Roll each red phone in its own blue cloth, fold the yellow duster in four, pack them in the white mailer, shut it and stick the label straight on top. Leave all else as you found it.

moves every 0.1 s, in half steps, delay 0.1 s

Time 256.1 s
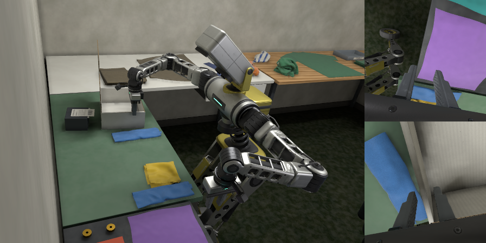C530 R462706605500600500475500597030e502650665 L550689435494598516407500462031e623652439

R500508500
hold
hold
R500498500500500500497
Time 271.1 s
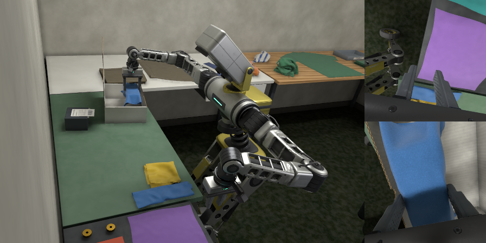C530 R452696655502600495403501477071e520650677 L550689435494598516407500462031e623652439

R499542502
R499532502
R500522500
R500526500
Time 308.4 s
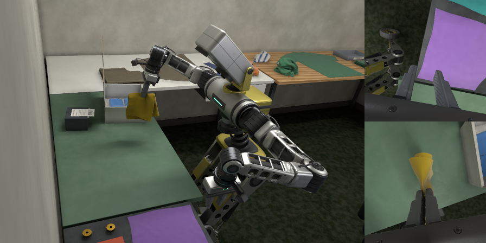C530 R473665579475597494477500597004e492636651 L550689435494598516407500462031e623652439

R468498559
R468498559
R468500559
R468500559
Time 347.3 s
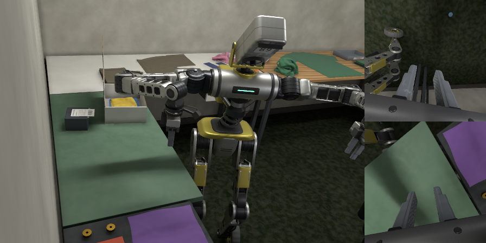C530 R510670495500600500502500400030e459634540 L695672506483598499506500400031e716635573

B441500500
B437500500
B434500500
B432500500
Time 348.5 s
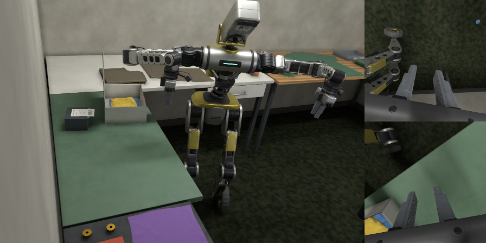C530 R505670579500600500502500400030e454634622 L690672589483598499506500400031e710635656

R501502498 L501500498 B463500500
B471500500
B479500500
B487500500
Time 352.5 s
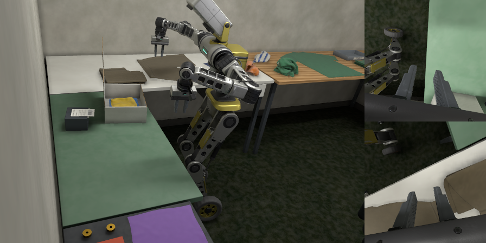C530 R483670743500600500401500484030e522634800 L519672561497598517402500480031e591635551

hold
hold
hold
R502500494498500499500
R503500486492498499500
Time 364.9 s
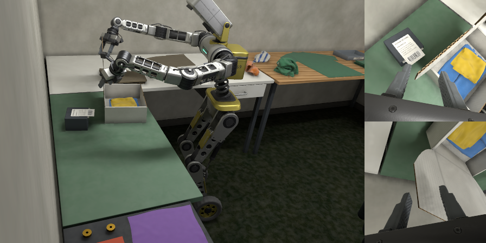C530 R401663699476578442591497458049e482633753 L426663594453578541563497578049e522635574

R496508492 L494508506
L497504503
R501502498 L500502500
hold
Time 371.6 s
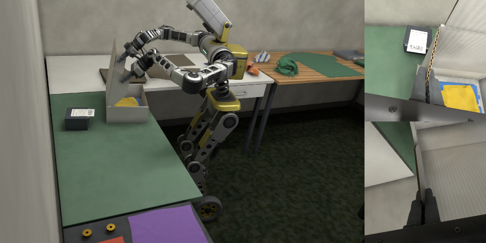C530 R425666687429568479529501404002e488637766 L442666616427567488485501599003e529638567

R519508494494516511500 L514508514500486513500
R522512497495510515500 L519512513498490516500
R523516500494504517500 L521516512498496518500
R525518502495500520500e510516519 L522518510495500520500
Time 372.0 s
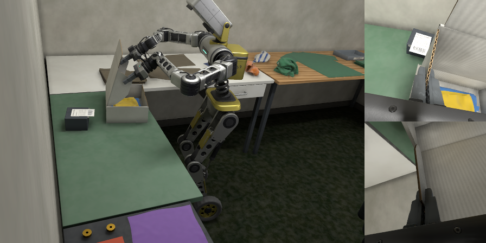C530 R429668686421559485518499402002e487640765 L446668618422559479473499596003e527641569

R525516502495500520500 L523518508495502520500
R524518504496498518500 L522516510496502518500
R521518501497498516500 L521516507496502518500
R517514500497498514500 L515514505497502514500
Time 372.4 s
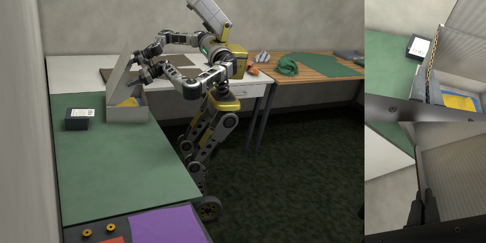C530 R434672687413546483518498402002e489644768 L450672619414547477473498596003e530646568

R513510500499498510500 L511510506499502510500
R507506498 L507506505498502506500
hold
hold
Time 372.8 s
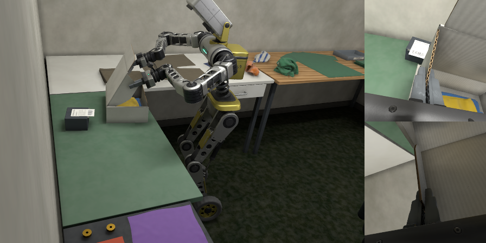C530 R436673688410541483518498402002e491647769 L452674620412541477473497596003e532649568

R506508500501498504500 L503506503498502506500
R511514500499498510500 L509514505497502509500
R515518501497498514500 L513518505495502515500
R518522502496498518500 L517522506495502520500e508520501
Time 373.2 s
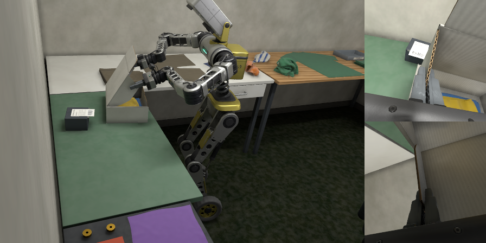C530 R437675688408536482518497402002e491649769 L454676620410536476473497596003e532651568

R520524503497498520500 L519524507495502521500
R520526503496498522500 L519526507493504521500
R518528502498498523500e510526501 L517528506493504521500
R518528502498496523500 L515528505493504521500
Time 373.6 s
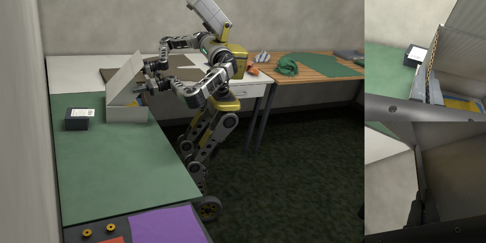C530 R440679689404522481519497402002e494655770 L457680621406522476474497597003e535656568

R516528502499496521500 L515526505493502519500
R515526501498498518500 L513526505492502516500
R510522501499498515500 L509522505493504514500
R508518501500498513500 L507516505496502511500
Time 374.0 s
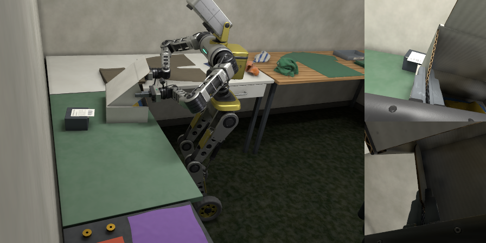C530 R444685690402505480520498402002e496661770 L460686621403505476476498597003e537662569

R507512498 L505510504497502508500
R503508497501500504500 L503506503
L501504503497502501500
R501502498502498501500
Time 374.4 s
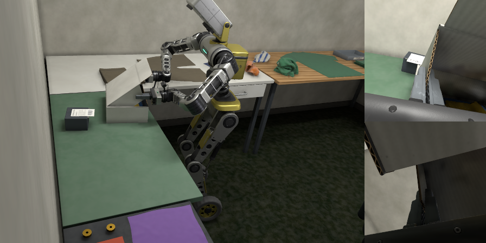C530 R445687690402500480520498402002e497664769 L461688621403500476476498597003e537664570

R501502498
hold
L499502502498502499512
R501502498
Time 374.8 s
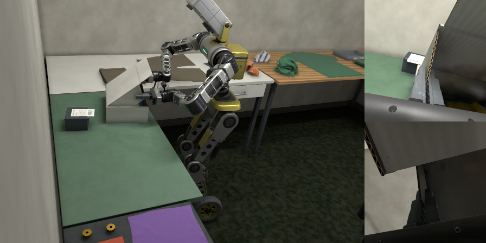C530 R445687690402500479521498402002e497664770 L461688621403500476476498597003e537665570

L500502500
L501502496
L501502496500500500500
L503510499
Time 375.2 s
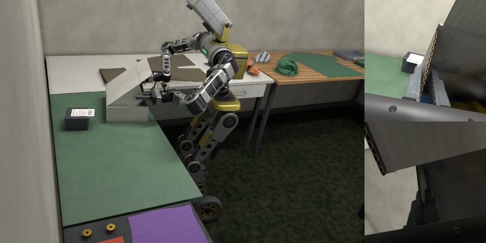C530 R445687690402500479521498402002e497664770 L461688621403500477477499597015e538664570

L504518501
L508522503
L506520502e498506506
L504514499e497502503
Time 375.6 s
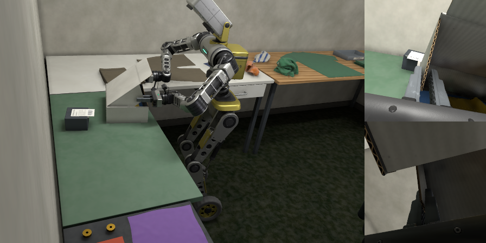C530 R445687690402500479521499402002e497664770 L462692622403500477477498597015e538666570

hold
R501502498 L500500500
L498498499500500500486
hold
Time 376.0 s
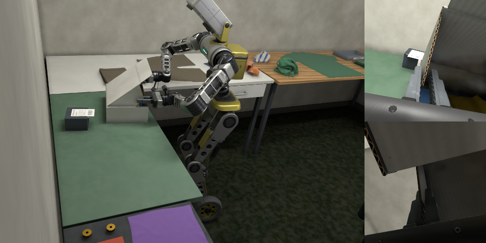C530 R445687690402500479521499402002e497664770 L463693622403500477477498597015e538666571

L500500500
hold
R500502500
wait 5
R499502502500500500514
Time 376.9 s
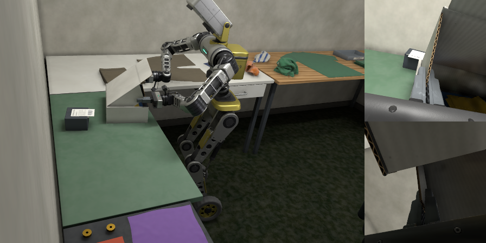C530 R445687690402500479521499402002e497664770 L463693621403500476476498597002e538666571

hold
R499500504
R503498503
R521498505
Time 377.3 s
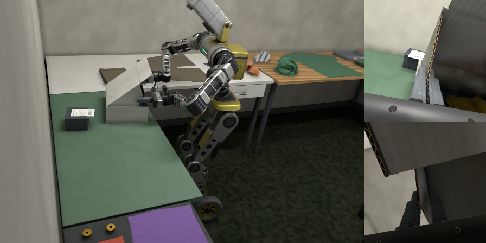C530 R445687690402500479521499402016e497664770 L463693621403500477477498597002e538666571

R539500510e507502509
R550502514e509502512
R550500516
R540500512
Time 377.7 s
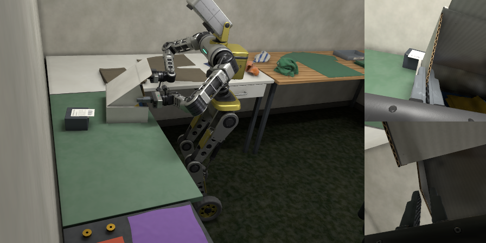C530 R452687692402500479521499402016e499664772 L463693622403500477477499597002e538666571

R526500509
R511500512503498499500
R498498518508496496500
R488498528513492494500
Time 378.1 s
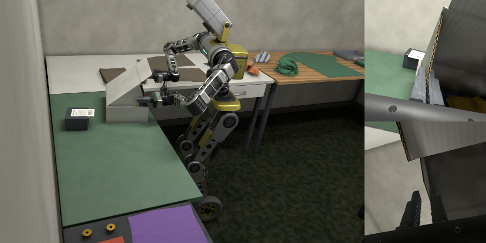C530 R458687695403501478522500403016e501665774 L463693622403500477477499597002e538666571

R483496536518486492503
R481494540520484490500
R480492538523484489500
R479490529526484488500
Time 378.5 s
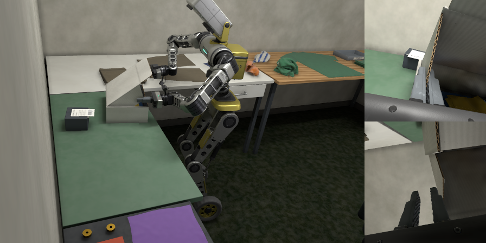C530 R455686703406511469532512406019e506655785 L463693622403500477477499597002e538666571

R479484518526482486504
R477480511528480487500
R478478509527480489503
R480480510527482489500
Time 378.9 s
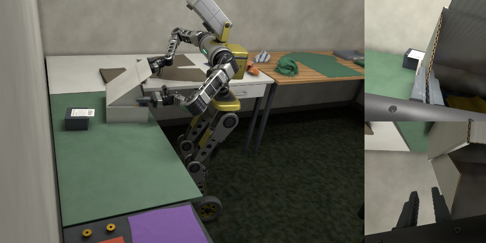C530 R450682707412527460547526416026e512644794 L463693622403500477477499597002e538666571

R480480510528482487503e509458510
R480478508526482486500e504458506
R481476506526482486507
R487472502528482487500
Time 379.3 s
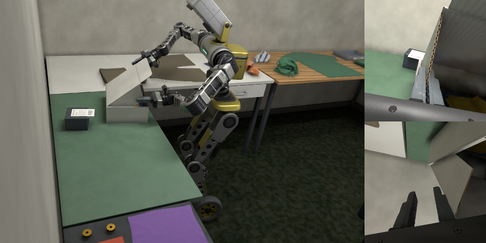C530 R446678708420542456559536427029e515635797 L463693622403500477477499597002e538667571

R492464493528480487508
R496458486528480487500
R500454483528482487508
R502452482528482487500
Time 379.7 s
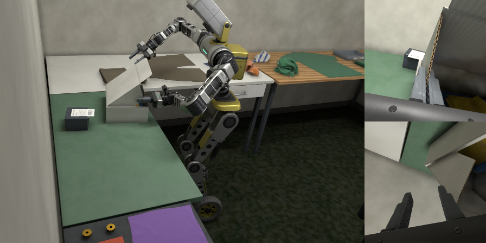C530 R444669707433560456573543448052e513626795 L463693622403500477477499597002e538666571

R502452482526482486508
R502452482526482486500
R502452482528480487509e475446462
R504456478528480487500e475446457
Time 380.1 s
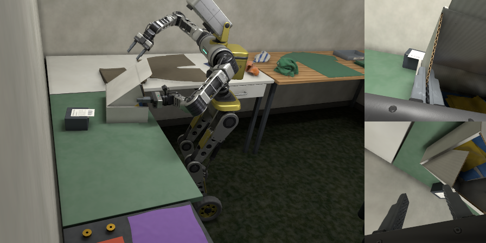C530 R444658703446575462584544467069e508616789 L463693622403500477477499597002e538667571

R506458472528482487508e471450449
R511466457526482488500e466452435
R515476440526482488509
R518484426528482487500
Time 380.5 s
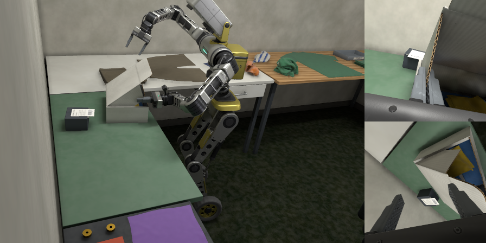C530 R446650695458586471591540489086e501604778 L463693622403500477477499597002e538666571

R520488420528480487507
R521492418526482488500
R518494419522484491503e478474395
R518498419517488493500e486480402
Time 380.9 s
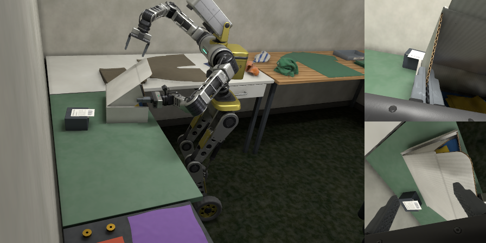C530 R450647677471594485595531509096e493597756 L463693622403500477477499597002e538666571

R517502421513492494500e490490409
R516506425508494494500e492500414
R516508425507494498503e497504420
R514510431505496498500e499508425
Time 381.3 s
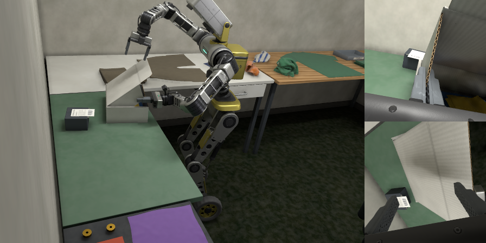C530 R454648660476597492595525518099e490594735 L463693622403500477477499597002e538666571

R514512437505496498500e503508433
R509516457
R505522474
R501520490500500500500
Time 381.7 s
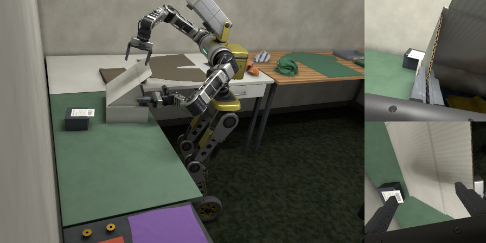C530 R456651648477597495595523521099e490596721 L463693622403500477477499597002e538666571

R501512496
R500506500
hold
hold
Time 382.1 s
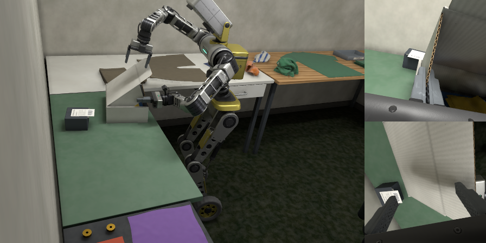C530 R457654647477597495595523521099e490597719 L463693622403500477477499597002e538666571

hold
R502506501
R506514502
R508514503
R508512503
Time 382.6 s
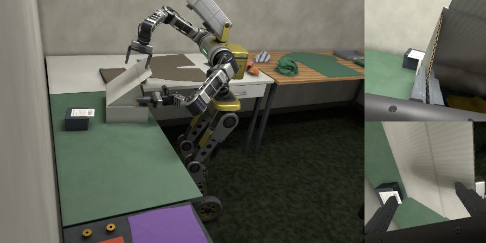C530 R457655648477597495595523521099e490598720 L463693622403500477477499597002e538666571

R508512501
R510514501
R510516501
R510520501
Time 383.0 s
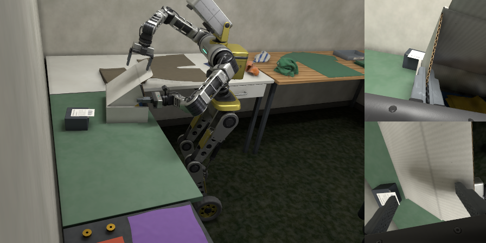C530 R459657648477597495595524521099e489598721 L463693622403500477477499597002e538666571

R509522503
R508524503
R506526502e500502500
R504528501
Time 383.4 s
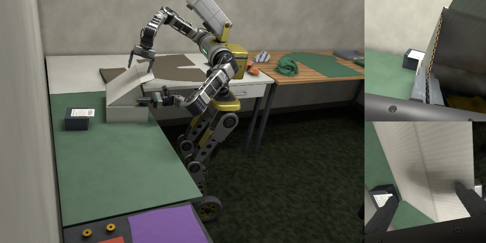C530 R461661649477597495595523521099e488599721 L463693622403499477477499597002e538667571

R502526501
R500524500
R498522499
R498518499
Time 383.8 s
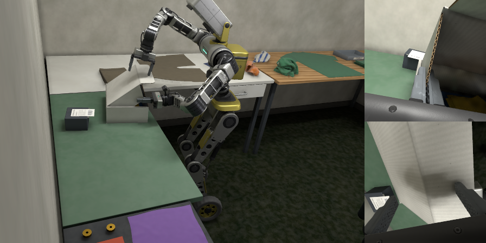C530 R461665649478597495595523521099e488600721 L463693622403499477477499597002e538667571

R498512499
hold
hold
hold
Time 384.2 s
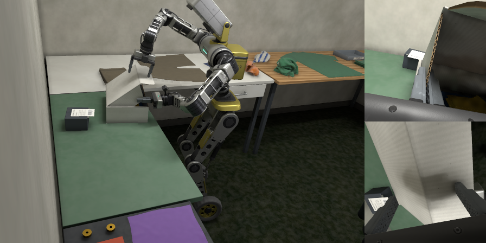C530 R461667649478597495595523521099e488601721 L463693622403500477477499597002e538667571

R498510499
R496516499
R494520498
R492522497
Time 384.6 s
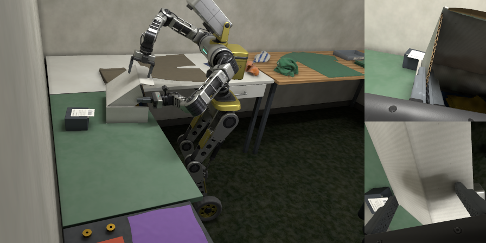C530 R461668649478597495595523521099e487602721 L463693622403500477477499597002e538667571

R491522497
R488522498
R486522497
R486520497
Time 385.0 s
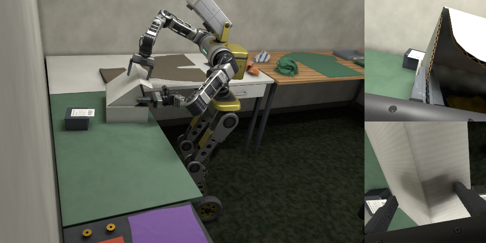C530 R460672648478597495595522521100e487604720 L463693622403500477477499597002e538667571

R484518497
R484516497
R484516497
R484514497
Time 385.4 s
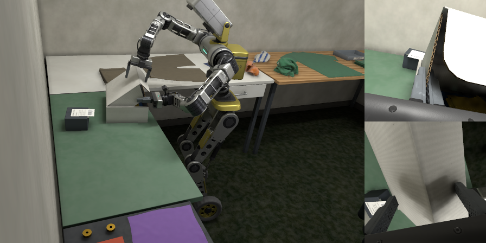C530 R457675648478598495595522521100e486606719 L463693622403500477477499597002e538667571

R486512497
R488510498
hold
hold
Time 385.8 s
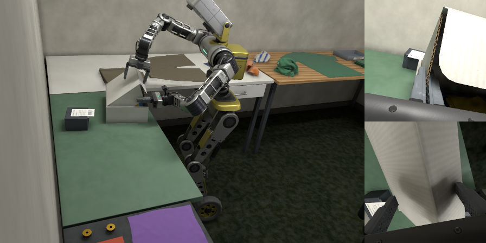C530 R455677647478598495595522522100e485608718 L463693622403500477477499597002e538667571

hold
R498504499499500502494
R500504500499500502488
R500504500
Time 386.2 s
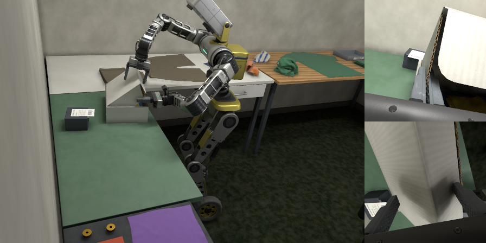C530 R455678647479598495595522522088e485608718 L462693621403500477477499597002e538666571

R502504501499500504494e502492501
R504506501e502492501
R502506501499500502493
R501504503
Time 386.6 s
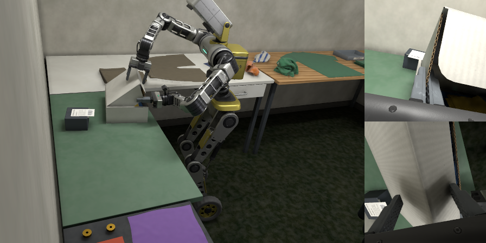C530 R457678647478597495595523522075e486607718 L462693621403500476476499597002e538666571

R501504503499500502494
R504504501
R501504503
hold
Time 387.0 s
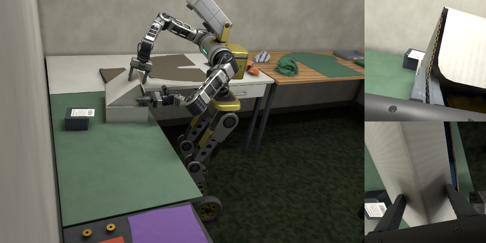C530 R458679648478597495595523522070e486607719 L462693621403500476476499597002e538666571

R497502501500502500497
R497502501500502500496
hold
hold
